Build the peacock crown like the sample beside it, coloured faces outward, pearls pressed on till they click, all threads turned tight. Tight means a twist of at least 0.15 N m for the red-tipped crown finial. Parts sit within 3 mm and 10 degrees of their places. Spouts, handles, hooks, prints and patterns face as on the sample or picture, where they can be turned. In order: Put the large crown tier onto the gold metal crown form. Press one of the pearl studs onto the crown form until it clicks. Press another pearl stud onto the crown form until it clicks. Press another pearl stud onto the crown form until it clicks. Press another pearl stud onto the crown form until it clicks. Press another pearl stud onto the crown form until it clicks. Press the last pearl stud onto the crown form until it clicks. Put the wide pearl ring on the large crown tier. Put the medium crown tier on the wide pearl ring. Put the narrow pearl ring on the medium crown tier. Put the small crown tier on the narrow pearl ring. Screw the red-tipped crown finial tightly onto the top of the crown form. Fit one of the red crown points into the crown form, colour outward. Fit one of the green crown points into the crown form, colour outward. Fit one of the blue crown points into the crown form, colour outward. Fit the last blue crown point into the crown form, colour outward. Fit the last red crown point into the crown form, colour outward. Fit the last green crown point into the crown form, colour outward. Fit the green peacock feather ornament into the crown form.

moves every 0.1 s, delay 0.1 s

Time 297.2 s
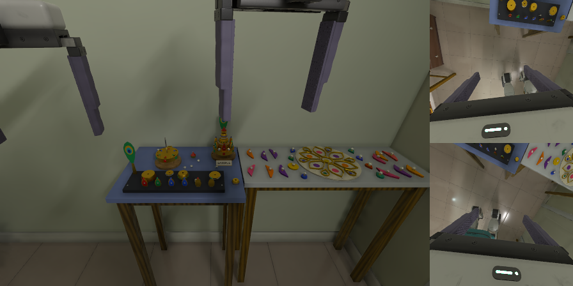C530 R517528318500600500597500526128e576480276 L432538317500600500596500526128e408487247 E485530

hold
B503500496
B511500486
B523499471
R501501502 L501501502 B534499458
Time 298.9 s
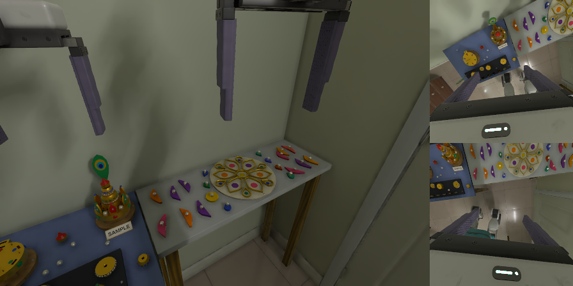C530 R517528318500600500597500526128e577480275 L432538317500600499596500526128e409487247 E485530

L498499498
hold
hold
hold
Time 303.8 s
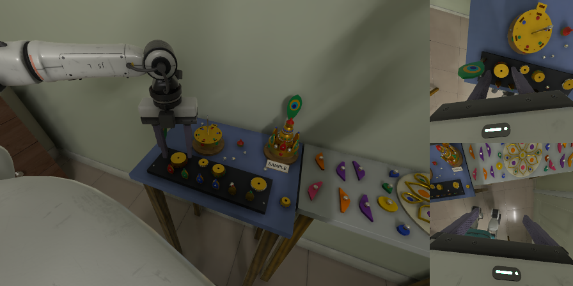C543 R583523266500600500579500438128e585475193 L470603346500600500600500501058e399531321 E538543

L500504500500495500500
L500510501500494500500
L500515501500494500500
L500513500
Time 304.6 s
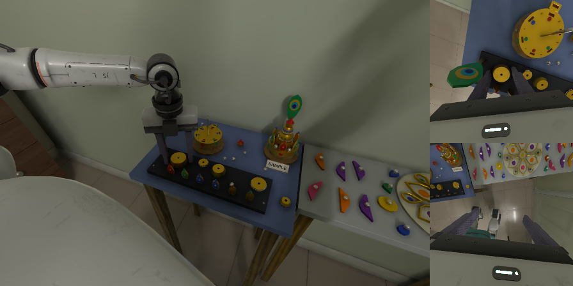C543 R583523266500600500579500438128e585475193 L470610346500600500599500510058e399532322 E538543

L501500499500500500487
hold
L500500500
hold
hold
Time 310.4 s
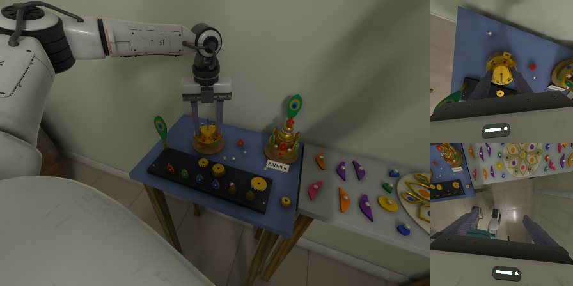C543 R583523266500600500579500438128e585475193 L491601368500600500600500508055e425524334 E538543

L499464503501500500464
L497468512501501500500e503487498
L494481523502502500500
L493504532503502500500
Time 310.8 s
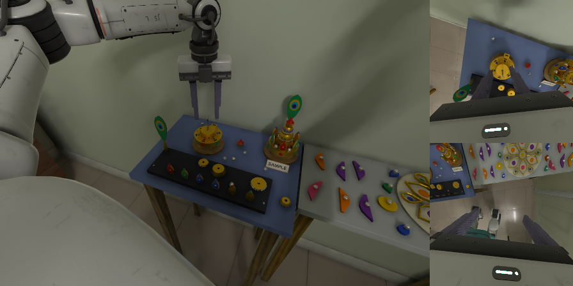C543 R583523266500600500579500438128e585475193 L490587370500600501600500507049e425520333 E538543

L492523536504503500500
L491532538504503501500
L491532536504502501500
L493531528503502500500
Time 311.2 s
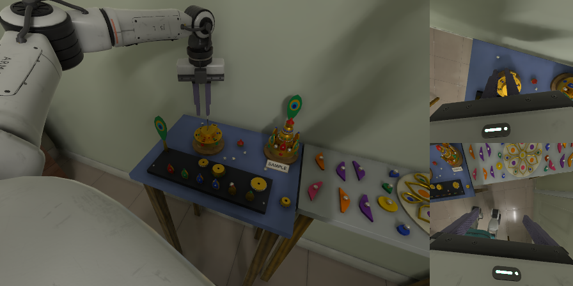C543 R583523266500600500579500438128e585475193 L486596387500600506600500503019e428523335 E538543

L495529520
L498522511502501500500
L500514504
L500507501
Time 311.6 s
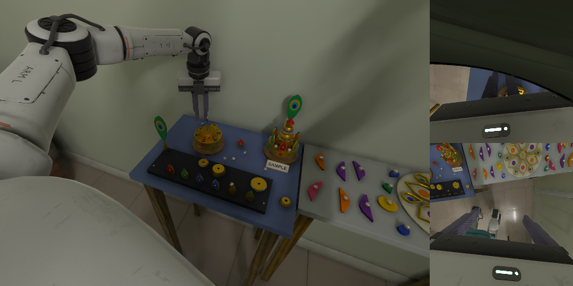C543 R583523266500600500579500438128e585475193 L484607395500600508600500501019e432529336 E538543

hold
hold
hold
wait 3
L500506500
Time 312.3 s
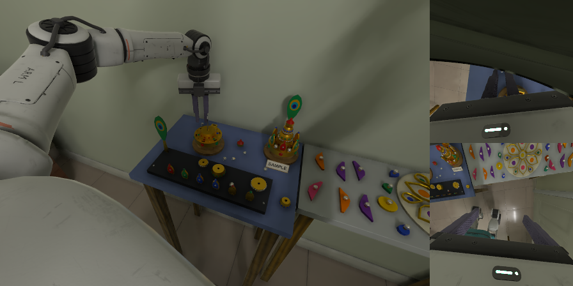C543 R583523266500600500579500438128e585475193 L484608395500600509600500501019e432529336 E538543

L501512500
L501512500
L500508500
L499504500
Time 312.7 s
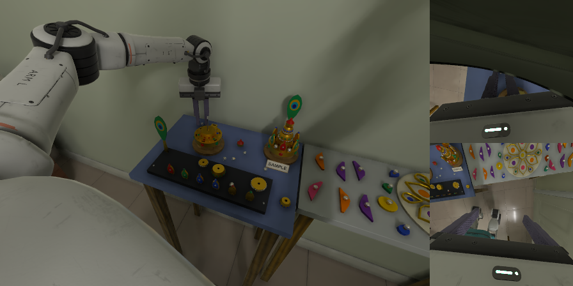C543 R583523266500600500579500438128e585475193 L485612395500600509600500501019e433531337 E538543

hold
L500500500
L500500500500500499481
hold
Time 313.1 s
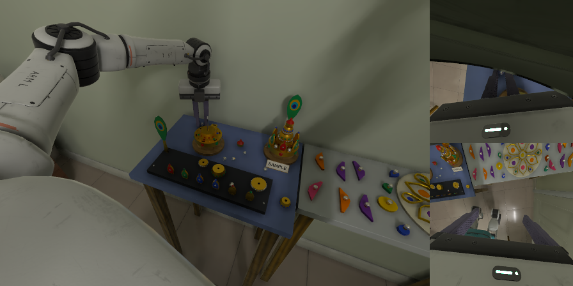C543 R583523266500600500579500438128e585475193 L484613395500600509600500501019e432531337 E538543

hold
L501500499
hold
hold
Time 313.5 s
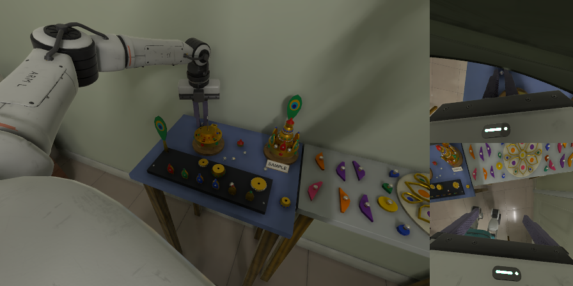C543 R583523266500600500579500438128e585475193 L484613395501600509600499501011e432531337 E538543

hold
hold
L500493500
L500484500
L500471500e499486498
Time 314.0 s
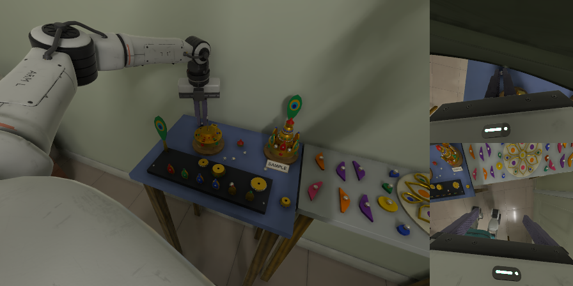C543 R583523266500600500579500438128e585475193 L484611395501600509600499501010e432531336 E538543

L500461498
L502457491500499501500
L503459483500498501500
L506466472499497500500
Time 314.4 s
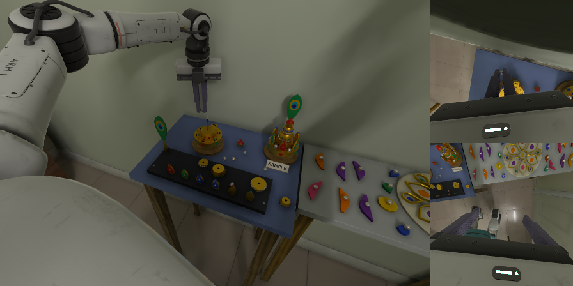C543 R583523266500600500579500438128e585475193 L485594392500600509600500502010e430524335 E538543

L508474462499496500500
L509479458499496500500
L509481457499495500500
L510486456499495500500e491490494
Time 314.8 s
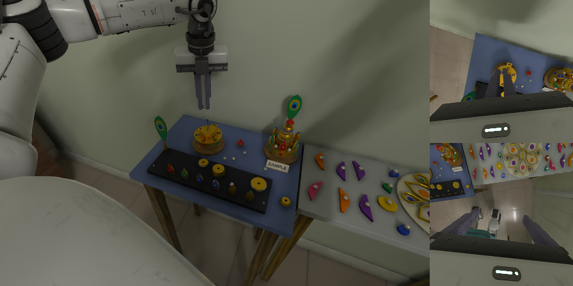C543 R583523266500600500579500438128e585475193 L489582376500600510600499508010e424519332 E538543

L509495457499496500500
L507515468499497500500
L504534481499498500500
L502540491
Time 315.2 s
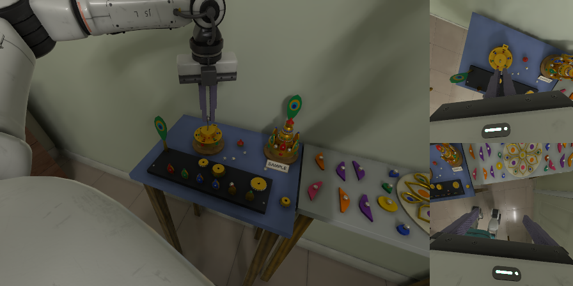C543 R583523266500600500579500438128e585475193 L492584360499600510599500513010e421517331 E538543

L501535497
L500525500
L500515500
L500506500
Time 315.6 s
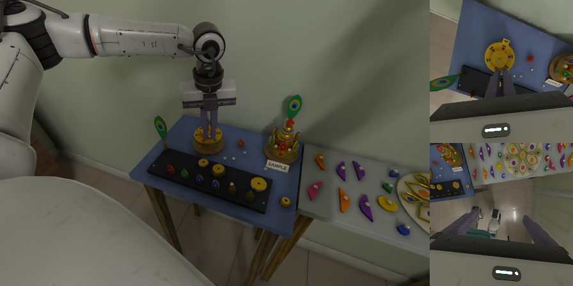C543 R583523266500600500579500438128e585475193 L492598358499600509599500514010e421522332 E538543

hold
L500500500
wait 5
L500503500
L500506500
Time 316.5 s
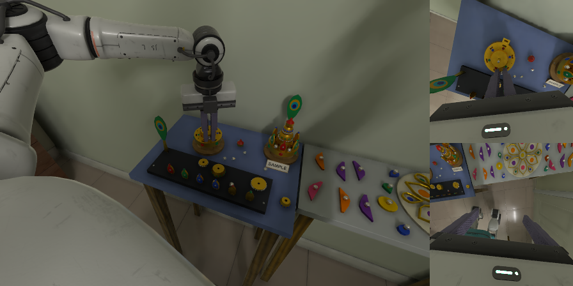C543 R583523266500600500579500438128e585475193 L492599358499600509599500514010e421523332 E538543

L500510500e504499501
L500511500
L500511500
L500515500
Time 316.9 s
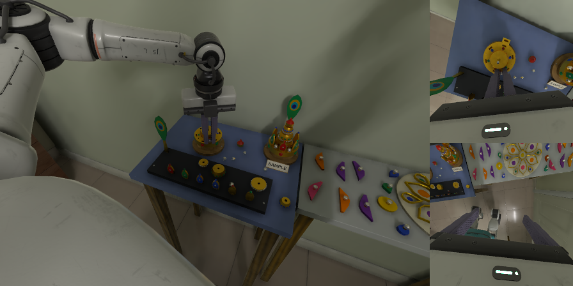C543 R583523266500600500579500438128e585475194 L492602359499600510599499514010e422523333 E538543

hold
L500515499
L500515499498500500500
hold
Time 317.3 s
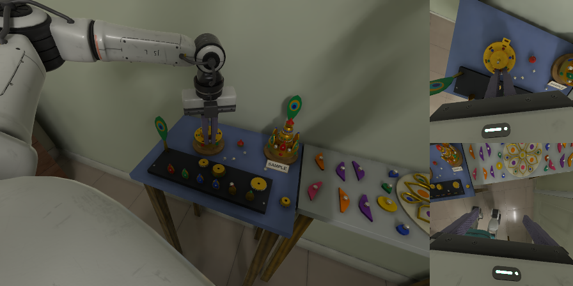C543 R583523266500600500579500438128e585475194 L493602359499599510599500514010e422523333 E538543

hold
L500507499
L500500499
L500499499
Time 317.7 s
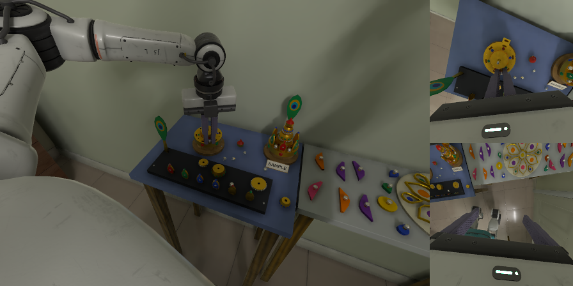C543 R583523266500600500579500438128e585475193 L492602359499600509599500514010e422523333 E538543

hold
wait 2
L500499499500500500510
L500499499500500500507
hold
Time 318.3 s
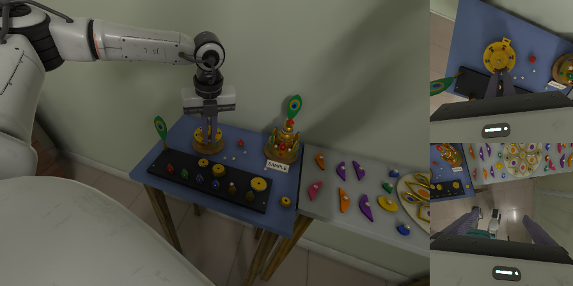C543 R583523266500600500579500438128e585475193 L492602359499600509599500514010e421523332 E538543

hold
L500499500
hold
hold
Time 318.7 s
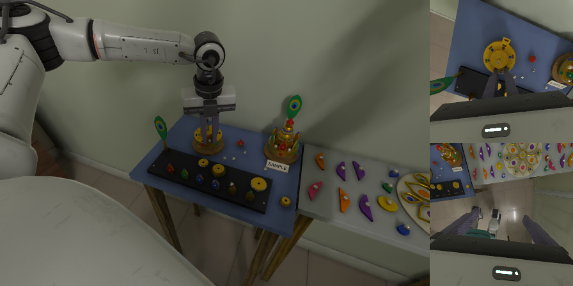C543 R583523266500600500579500438128e585475193 L492601358499600509599500514017e421523332 E538543

L500500500
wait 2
L500492500
L502485499500497500503
L512489495498485500500
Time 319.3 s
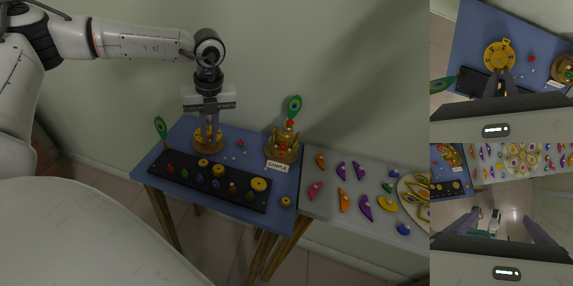C543 R583523266500600500579500438128e585475193 L492599358499600509599500514017e421523332 E538543

L524497490497472499500
L530506486496464498500e530494506
L531513486496462498500
L528518488497466498500
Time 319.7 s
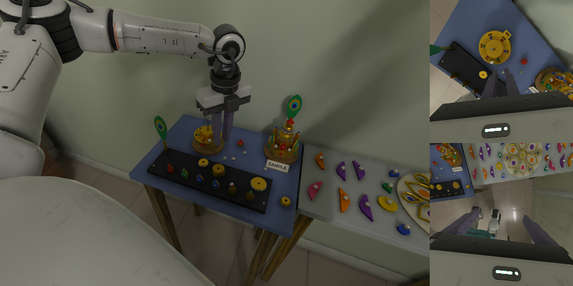C543 R583523266500600500579500438128e584475193 L503599354498600503583500555020e430520334 E538543

L522521490498473497500
L512519494499484498500
L504514498500494499500
L501507500
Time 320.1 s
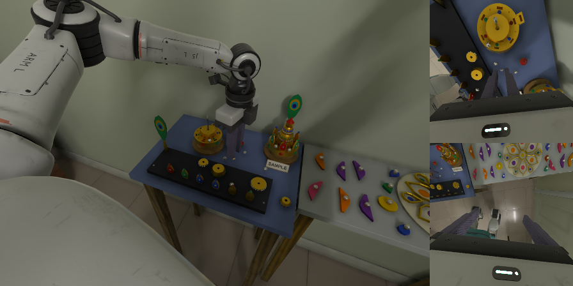C543 R583522266500600500579500438128e584475193 L511607350499600500560501580020e439522336 E538543

hold
hold
hold
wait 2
L500507500
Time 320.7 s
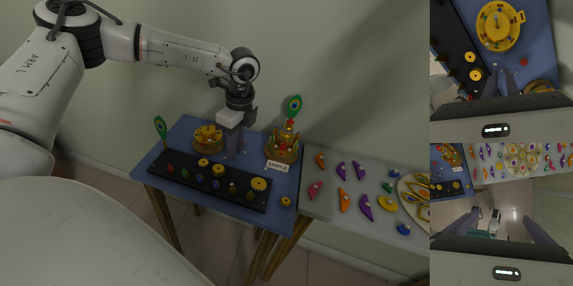C543 R583523266500600500579500438128e585475193 L511608350500600500560500580020e439523336 E538543

L500513500
L500513500
L500508500
L500504500
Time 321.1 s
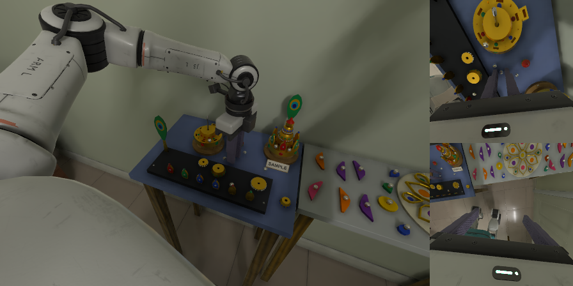C543 R583523266500600500579500438128e585475193 L511613350500600500560500580020e440524337 E538543

hold
hold
L500500500500500500480
hold
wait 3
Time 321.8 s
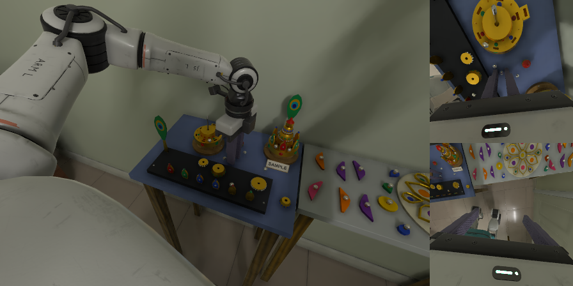C543 R583523266500600500579500438128e585475193 L511613350500600500560500580011e440525337 E538543

hold
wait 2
L500491500
L500480500
L499466501e495483496
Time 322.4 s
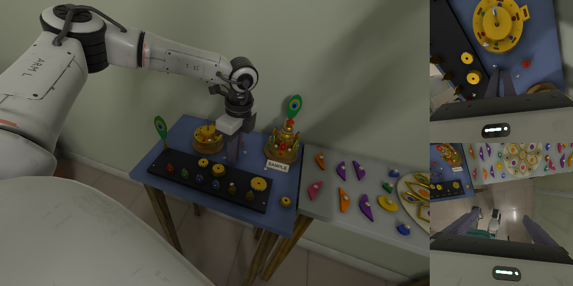C543 R583523266500600500579500438128e584475193 L511612350500600500560500580010e440524337 E538543

L497456502500499500500
L489454508500497500500
L479458516499494501500
L469466523499492501500
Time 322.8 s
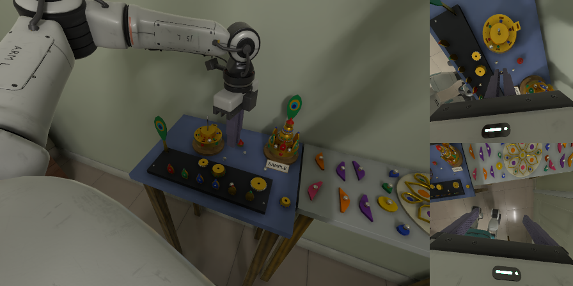C543 R583523266500600500579500438128e584475193 L509594352500600501558499581010e436518335 E538543

L463475527500491500500
L461479529500490500500
L462484529500490501500e481499494
L468505525500491501500e484505496
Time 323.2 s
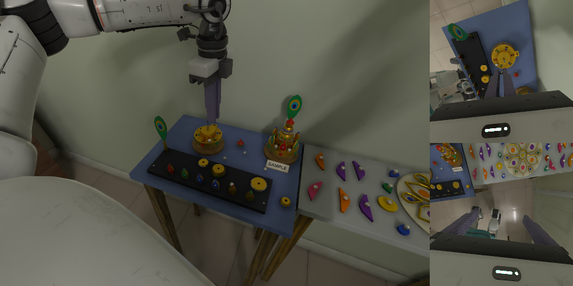C543 R583523266500600500579500438128e585475193 L493581363501600499547500588010e425517332 E538543

L475527519501493501500e486511498
L486539510
L496539503
L500529500
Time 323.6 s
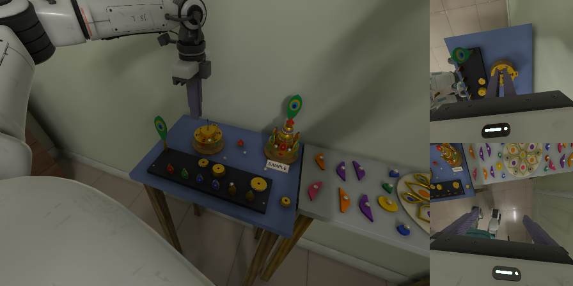C543 R583523266500600500579500438128e585475193 L482590371500600500537500593010e419521331 E538543

L500518500
L500508500
hold
hold
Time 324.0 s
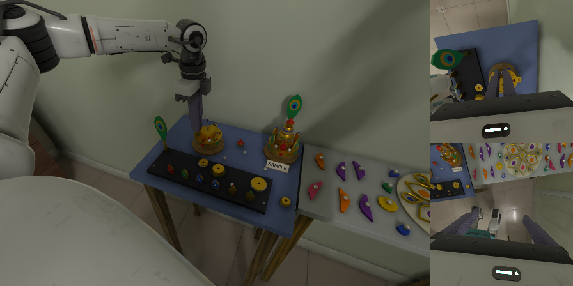C543 R583523266500600500579500438128e585475193 L482599372500600500538500593010e419524332 E538543

hold
L500500500
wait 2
L500503500
L500506500
L500509500
L500511500
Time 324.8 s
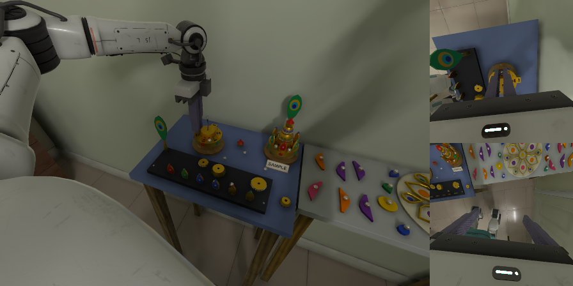C543 R583523266500600500579500438128e585475193 L482600372500600500538500593010e419524332 E538543

L500511500500499499500
L500515500
L500516500499500500500
L500515500
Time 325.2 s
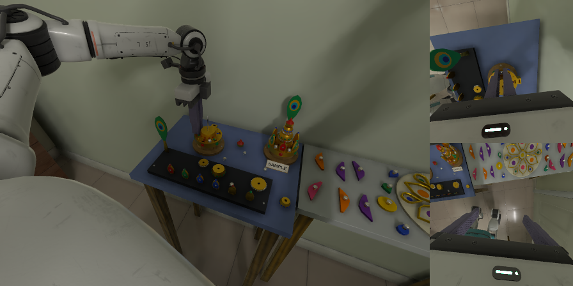C543 R583523266500600500579500438128e585475194 L482602372501600501537499593010e419525333 E538543

hold
hold
L500507500
L500501500
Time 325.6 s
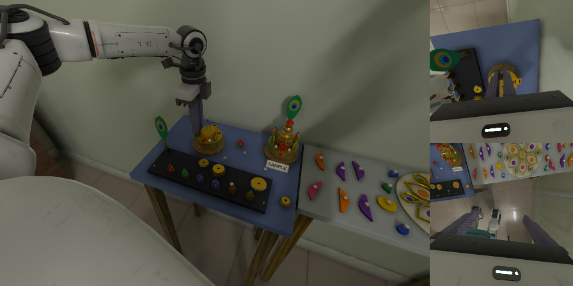C543 R583523266500600500579500438128e585475194 L482602372500600501537499593010e419525333 E538543

L500499500
hold
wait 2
L500499500500500500510
L500499500500500500506
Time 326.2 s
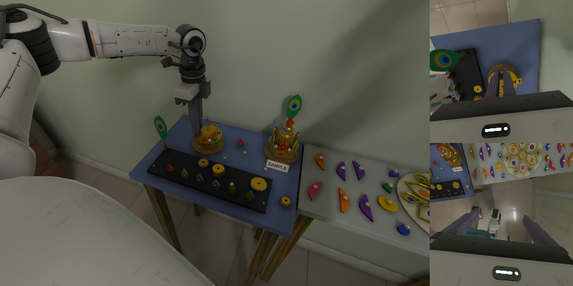C543 R583523266500600500579500438128e585475193 L482602371500600500537500593010e419525332 E538543

hold
hold
hold
hold
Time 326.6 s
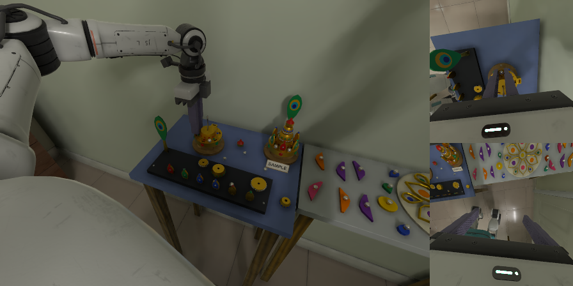C543 R583523266500600500579500438128e585475193 L482601372500600500537500593016e419525332 E538543

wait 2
L500492500
L500482500500500500503
L500469500e500487497
L502459499
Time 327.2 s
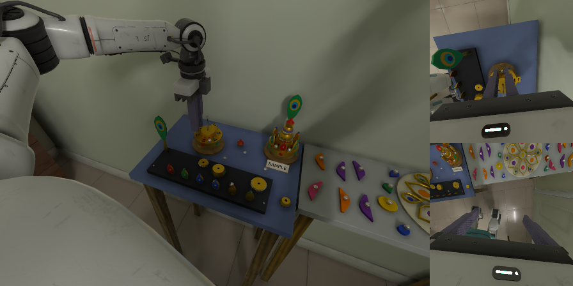C543 R583523266500600500579500438128e585475193 L482598371500600500537500593016e419524332 E538543

L509458491
L518466482
L527484474
L532502468
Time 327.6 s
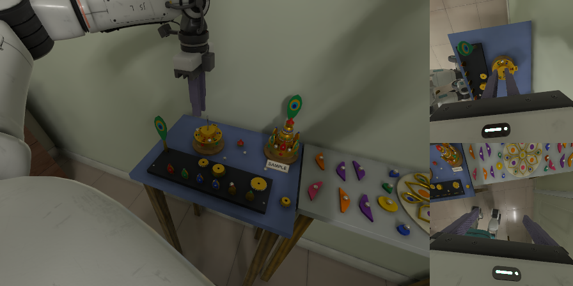C543 R583523266500600500579500438128e585475193 L486581368501600500537500593019e421517331 E538543

L533516467e518495504
L531525471
L523535479
L514543487
